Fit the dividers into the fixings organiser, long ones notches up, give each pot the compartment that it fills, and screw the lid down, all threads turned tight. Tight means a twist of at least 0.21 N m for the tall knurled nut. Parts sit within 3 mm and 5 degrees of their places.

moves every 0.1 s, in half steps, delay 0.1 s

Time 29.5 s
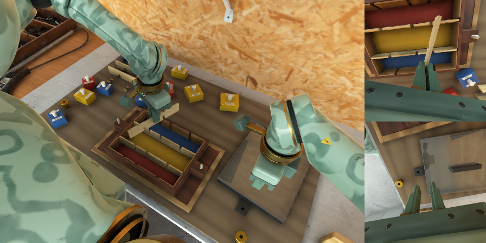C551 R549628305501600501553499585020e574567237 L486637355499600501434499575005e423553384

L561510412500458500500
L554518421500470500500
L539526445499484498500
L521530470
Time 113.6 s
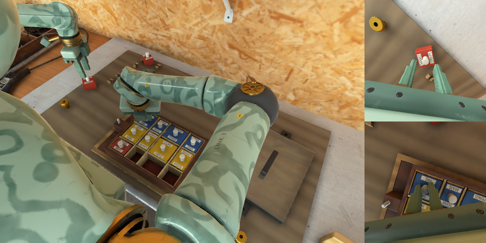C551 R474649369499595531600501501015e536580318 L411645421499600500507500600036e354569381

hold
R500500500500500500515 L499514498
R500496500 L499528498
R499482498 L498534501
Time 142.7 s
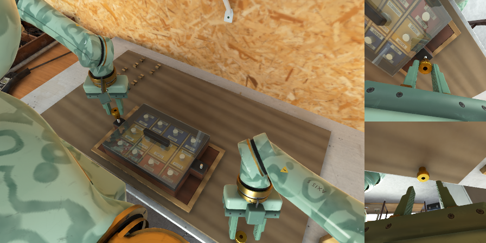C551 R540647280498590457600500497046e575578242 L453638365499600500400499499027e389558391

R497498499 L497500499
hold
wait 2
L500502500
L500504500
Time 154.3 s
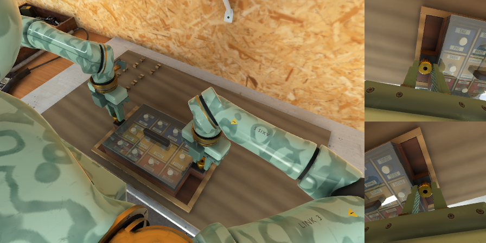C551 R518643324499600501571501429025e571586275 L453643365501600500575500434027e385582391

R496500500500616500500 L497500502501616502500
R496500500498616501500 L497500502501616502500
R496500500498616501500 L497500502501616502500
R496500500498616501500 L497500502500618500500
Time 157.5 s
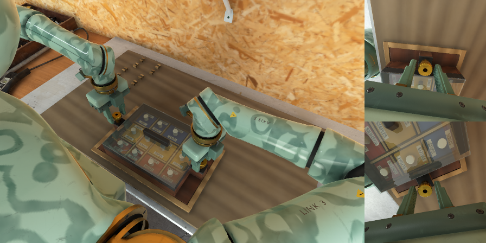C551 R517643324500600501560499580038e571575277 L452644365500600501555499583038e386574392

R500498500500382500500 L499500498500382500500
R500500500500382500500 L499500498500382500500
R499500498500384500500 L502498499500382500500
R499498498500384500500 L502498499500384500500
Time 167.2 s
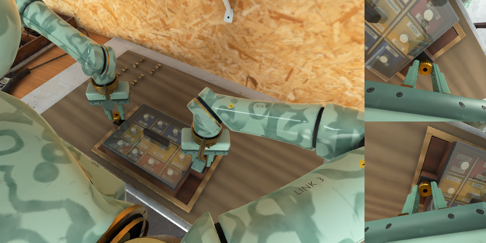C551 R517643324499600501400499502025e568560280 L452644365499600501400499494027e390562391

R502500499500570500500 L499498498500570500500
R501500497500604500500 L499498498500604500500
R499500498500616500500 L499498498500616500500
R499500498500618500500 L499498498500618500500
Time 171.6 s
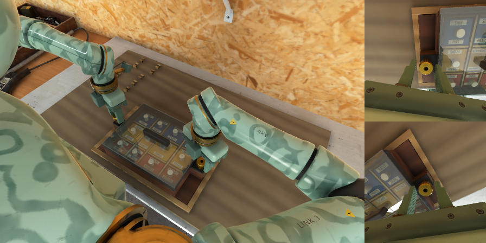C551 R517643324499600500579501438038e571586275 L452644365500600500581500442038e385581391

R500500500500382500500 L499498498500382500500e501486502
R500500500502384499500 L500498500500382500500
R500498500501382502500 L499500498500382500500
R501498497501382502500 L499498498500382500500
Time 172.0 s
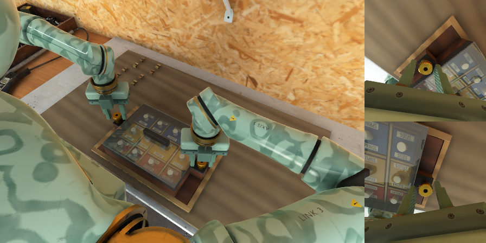C551 R517643324500600501600500507038e571581276 L452644365500600500599500512038e385579392

R502498499500382500500 L499498498500382500500
R500498500502382499500 L500498500500382500500
R498498501500382500500 L500500500500382500500
R500498500500384500500 L502500499500384500500
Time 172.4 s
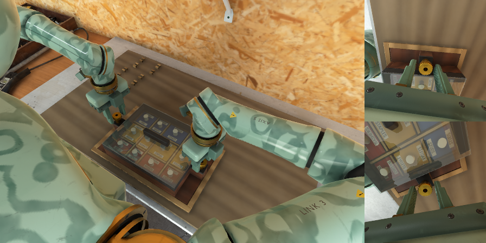C551 R518643324500600501560499580038e571575277 L452644365500600501557500582038e386574392

R500498500500382500500 L499498498500382500500
R499500498500382500500e495466508 L499498498500382500500
R499500498500382500500 L499498498500382500500
R500498500500382500500 L500500500500382500500
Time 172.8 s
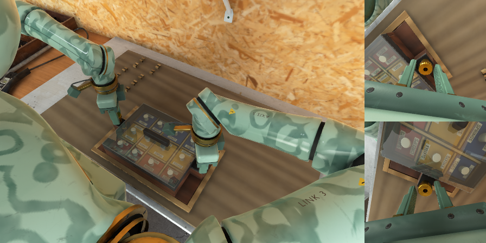C551 R517643324500600501481499598038e570569278 L452644365500600501476499597038e387570392

R502498499500384500500 L500500500500382500500
R502498499500382500500 L501498497500382500500
R499498498500382500500 L501498497500382500500
R500498500500382500500 L499498498500382500500
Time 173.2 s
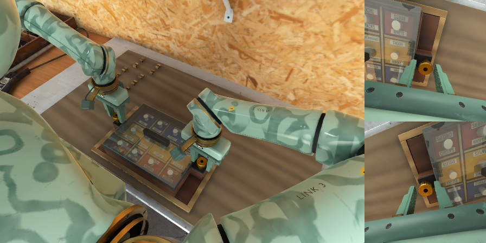C551 R518643324499600501414499550038e569563279 L452644365499600501412499547038e389565392

R499500498500408500500 L500498500499408498500
R500500500500452500500 L499498498499452498500
L499500498
R500498500
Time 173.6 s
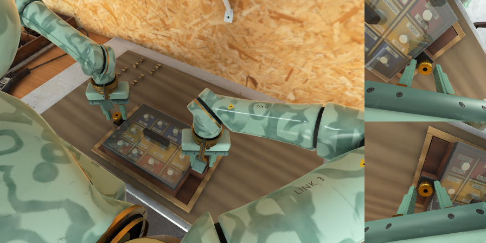C551 R518643324499600501400499500038e568559280 L452644365500600500400500495038e390562391

hold
hold
R499498498500500500462 L500498500500500500462
hold
R500500500
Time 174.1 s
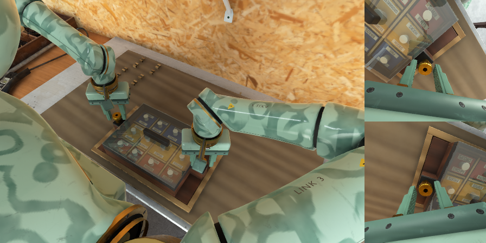C551 R517643324499600501400499500025e568559280 L452644365500600500400500496027e390562391

hold
R500500500500508500500 L500498500501508502500
R500500500500548500500 L500498500501548502500
R500500500499590498500 L500498500500590500500
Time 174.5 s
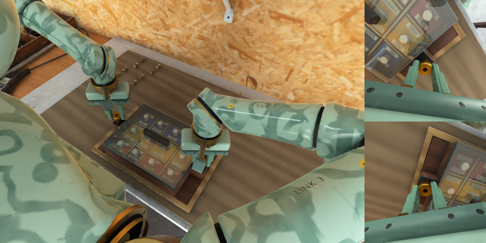C551 R517643324499600501400499502025e568559280 L452644365500600500400500497027e390562391

R500500500499612498500 L500498500500612500500
R500500500500616500500 L500498500500618500500
R500500500500618500500 L500498500500618500500
R500500500500618500500 L500498500500618500500
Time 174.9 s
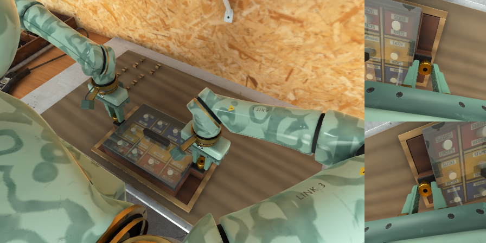C551 R517643324499600501426499567025e569564279 L452644365499600500423499564027e389566392

R499500498500618500500 L500500500500618500500
R499500498500618500500 L500500500500618500500
R499500498500618500500 L502500499500618500500
R499500498500618500500 L502500499500616500500
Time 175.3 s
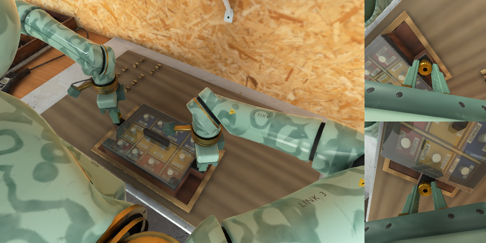C551 R517643324500600501501499600025e570570278 L452644365499600501497499600027e388570392

R499500498500618500500 L502500499500616500500
R499500498498618501500e502522496 L501500497500618500500
R499500498498618501500 L501500497500618500500
R499500498498616501500 L501500497500618500500
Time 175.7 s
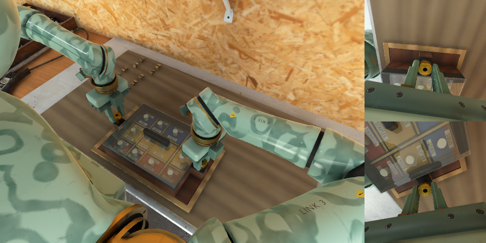C551 R518643324500600501576500565025e571575277 L452644365500600501572500569027e387574392

R498500497498618501500 L499500498500618500500
R498500497498618501500 L499500498500618500500
R498500497498618501500 L498500497500618500500
R498500497498618501500 L498500497499618503500
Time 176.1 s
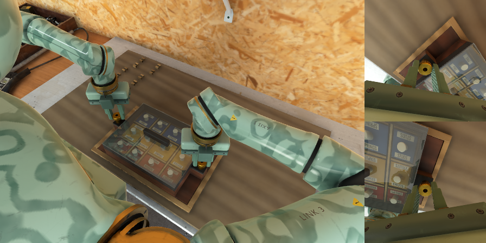C551 R518643324500600501599500487025e571581276 L453644365500600501600500492027e385579392

R498500497498618501500 L498500497499618503500
R498500497498618501500 L496500498501618502500
R496500498498618501500 L496500498500618500500
R496500498498616501500 L496500498499618503500
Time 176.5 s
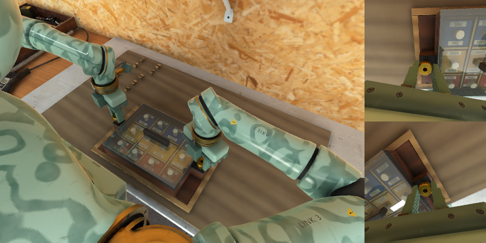C551 R518643324500600501556501417025e571588274 L453644365500600501560501420027e385583391

R496500498498616501500 L494500499499616503500
R496500498498618501500 L496500500501618502500
R496500498498618501500 L496500500501618502500
R496500498498610501500 L496500500501610502500
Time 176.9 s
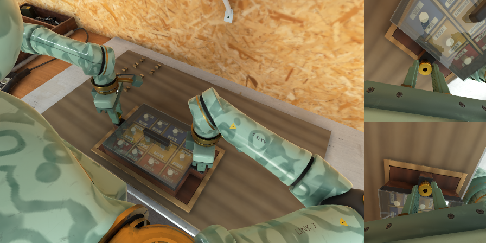C551 R518643324500600501475501403025e569595273 L453644365500600500481500402027e385588391

R496500498498570501500 L496500500501570502500
R496500498498528501500 L497500502501528502500
hold
hold
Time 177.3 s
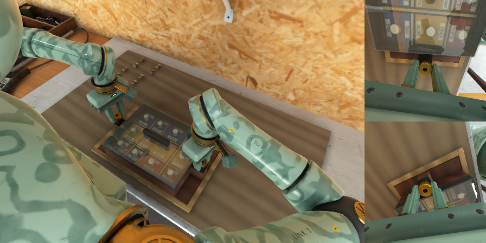C551 R518643324500600501429501429025e568599273 L453644364500600500434500425027e384591390

R496500498498498501513 L497500502500500500511
hold
hold
hold
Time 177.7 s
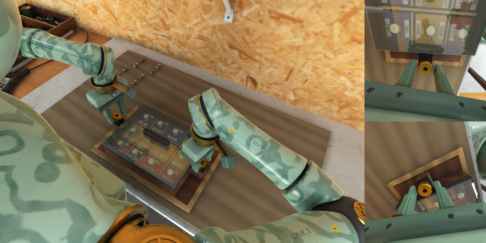C551 R518643324500600501429500429038e568599273 L452645365500600500433500425038e384591390

R500500500500492500500 L499498498501492502500
R500498500500456500500 L499498498500456500500
R500496500501418502500 L499496498500416500500
R500496500501396502500 L500496500502396499500
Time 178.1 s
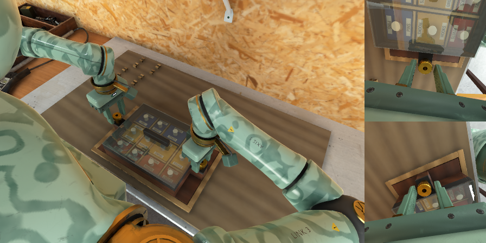C551 R518643324499600500445500416038e569597273 L452644365500600500450500413038e384589390

R499498498501392502500 L500498500502392499500
R499498498500392500500 L499500498500390500500
R500498500502392499500 L499500498499390498500
R500498500503390501500 L499498498499390498500
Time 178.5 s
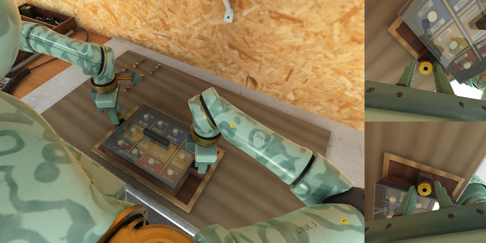C551 R518643324499600500510500400038e570592274 L452644365500600501516501401038e385585391

R500498500501390502500 L500498500500392500500
R500498500500390500500 L502498499500390500500
R500500500500392500500 L501500497502390499500
R501498497500392500500 L499498498502390499500
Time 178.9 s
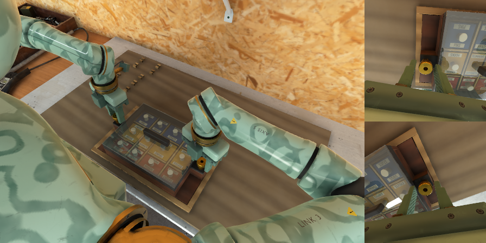C551 R518643324499600500577501437038e571585275 L452644365500600500581500441038e385581392

R501498497500392500500 L500498500500392500500
R500498500501390502500 L500498500500392500500
R500500500501390502500 L499500498500390500500
R500500500500390500500 L499498498500390500500
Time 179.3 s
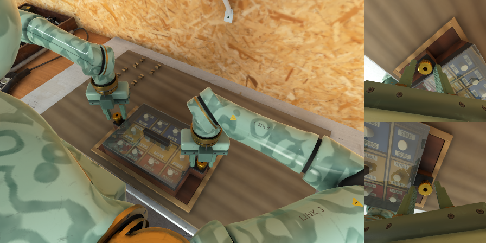C551 R518643324499600500598501519038e571578276 L452644365500600501597500525038e386576392

R499498498500390500500 L499498498500390500500
R500498500501392502500 L500498500500392500500e504488500
R500498500501392502500 L500500500500392500500
R500498500500392500500 L499500498500390500500
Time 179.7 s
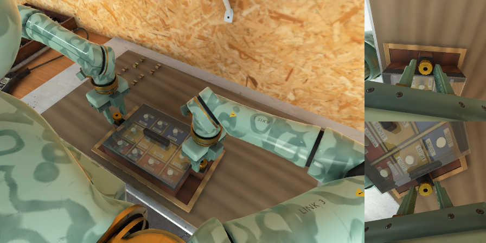C551 R518643324499600500563500577038e571574277 L452644365499600501559500581038e387573392

R499498498500390500500 L499498498502390499500
R500498500500390500500 L499498498502390499500
R499500498500390500500 L501498497499390498500
R500500500500390500500 L502500499499390498500
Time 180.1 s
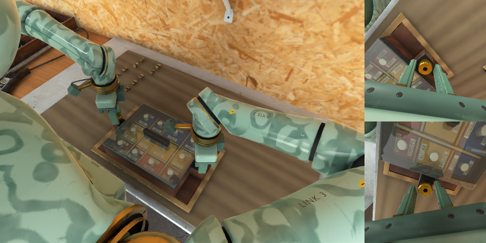C551 R518643324499600501490499600038e570569278 L452644365499600501484499599038e388569392

R500498500500398500500 L500500500500398500500
R500498500500436500500 L500498500500434500500
R499498498500474500500
hold
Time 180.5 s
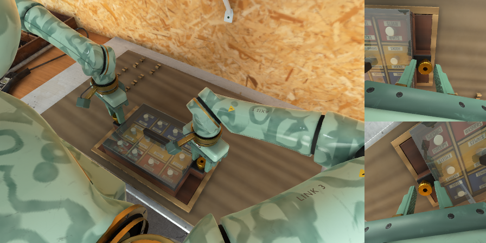C551 R518643324500600501431499572038e569564279 L452644365499600501426499568038e389566392

L499500498
hold
hold
R499500498500500500462 L499498498500500500462
hold
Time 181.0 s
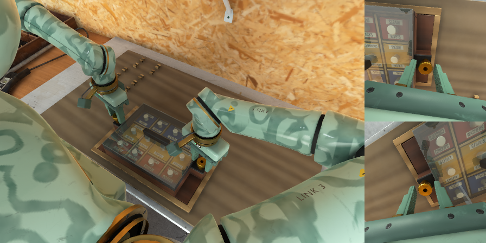C551 R517643324500600501429499571038e569564279 L452644365500600501425499567038e389566392

hold
hold
R500500500500524500500 L500498500500524500500
R500500500500566500500 L500498500500566500500
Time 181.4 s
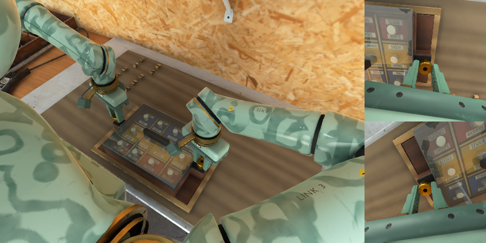C551 R517643324500600501430499571025e569564279 L452644365499600501426499567027e389566392

R499500498500598500500e506516494 L500498500500598500500
R499500498500608500500 L500500500500608500500
R499500498500610500500 L500500500500610500500
R499500498500610500500 L500500500500610500500
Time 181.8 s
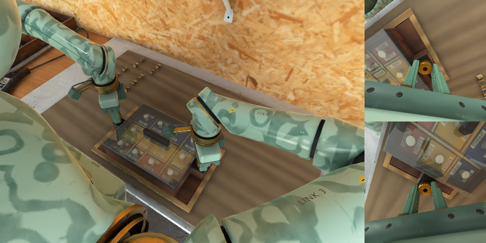C551 R517643324500600501490499600025e570567278 L452644365500600501485499599027e388569392

R499500498500612500500 L499500498500612500500
R499500498500612500500 L499500498500610500500
R499500498500610500500 L499500498500610500500
R499500498500610500500 L499500498501610502500
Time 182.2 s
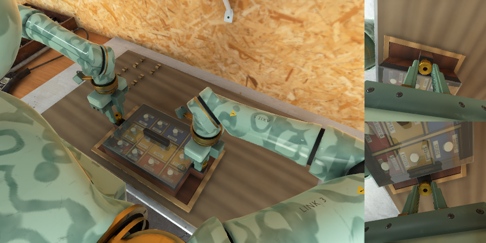C551 R518643324499600501565500576025e571573277 L452644365500600501560499580027e387573392

R499500498500610500500 L499500498501612502500
R499500498500610500500 L499500498500612500500
R499500498500610500500 L499500498498610501500
R498500497498610501500 L499500498498610501500
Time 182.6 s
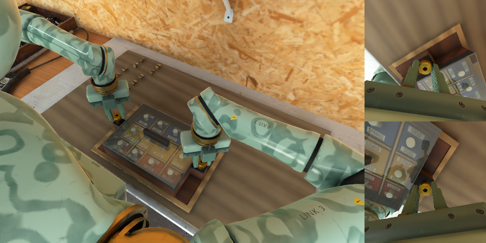C551 R518643324499600501600501508025e571579276 L453644365500600501599500513027e386577392

R498500497498612501500 L499500498500610500500
R498500497498612501500 L497500499500610500500
R498500497498610501500 L497500499501610502500
R498500497498610501500 L497500499501610502500
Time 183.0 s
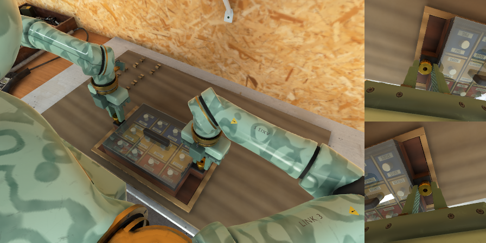C551 R518643324499600501575501434025e571585275 L453644365500600501579500439027e385581392

R498500497498586501500e496516498 L497500499501586502500
R498500497498544501500 L497500499500546500500
R496500498498514501500
hold
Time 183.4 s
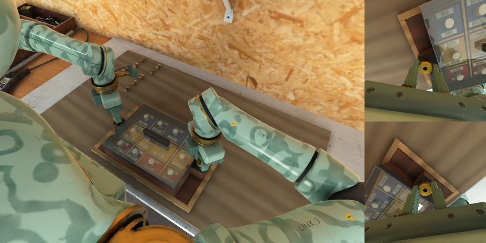C551 R518643324499600501536501407025e570589274 L453644365500600501541500409025e385584391

hold
R499500498498534501500 L499500498500532500500
R499500498498560501500 L499500498500562500500
R501500497500550500500 L499500498500550500500
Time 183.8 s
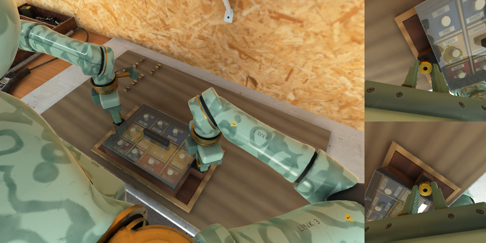C551 R518643324499600501522501402025e570589274 L453644365500600501528500404026e384585391

L499500498500522500500
hold
hold
R499500498498502501512 L499500498500504500512
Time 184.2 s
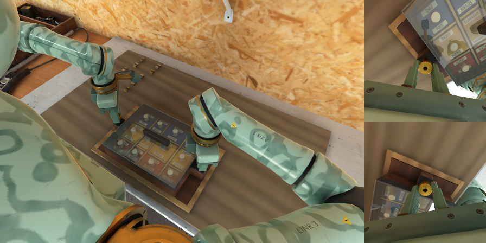C551 R518643324499600501508501400026e570591273 L452644365500600500514500401025e384586391

hold
hold
hold
hold
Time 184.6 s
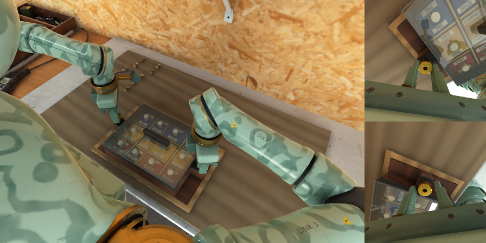C551 R518643324499600501507501400038e570591273 L452644365500600500513500401028e384586391

hold
R500496500 L500496500
R500482500 L500480500500498500500
R500462500502498499500 L499460498
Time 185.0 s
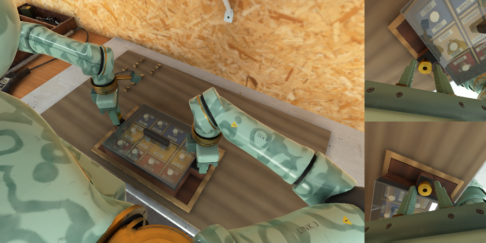C551 R518643324499600501507501400038e570591273 L452644364500600500512500401037e384586391

R503432498 L496432500
R509410492500500500500 L489410505
R528404480 L470404516
R548416467 L448416530
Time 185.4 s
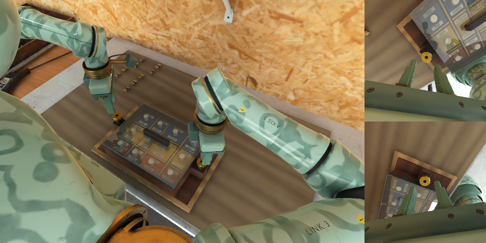C551 R519628323499600501507501400038e571584273 L451629365501600501513500401037e383577392

R568448455 L431446544
R579478448499500498500 L422478549
R567496456 L432496543
R546498469 L452500528501498502500
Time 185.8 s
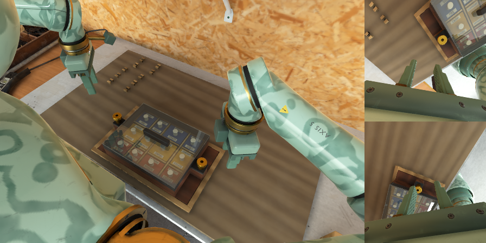C551 R535619313499600501507501400038e576576254 L436620375501600500513500401037e363571386

R524500485 L474500514
L492500505
R502500499
hold
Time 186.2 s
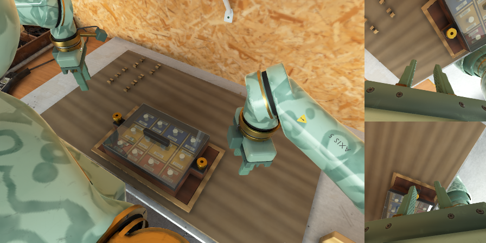C551 R538619311500600501507501400038e576576250 L432620377500600501514501401037e360571384

hold
hold
hold
hold
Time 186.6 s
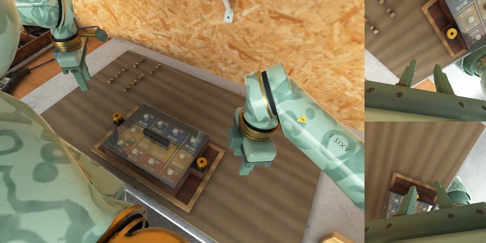C551 R538619311500600501507501400038e576575250 L432620377500600501514501401037e360571384

hold
hold
hold
hold
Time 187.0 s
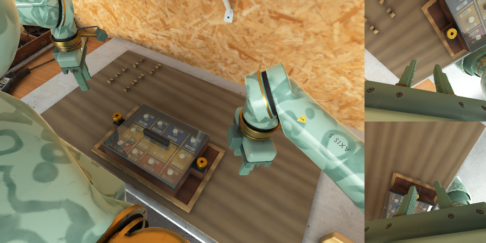C551 R538619311500600501507501400038e576575250 L433620377500600501514501401037e360571384

done
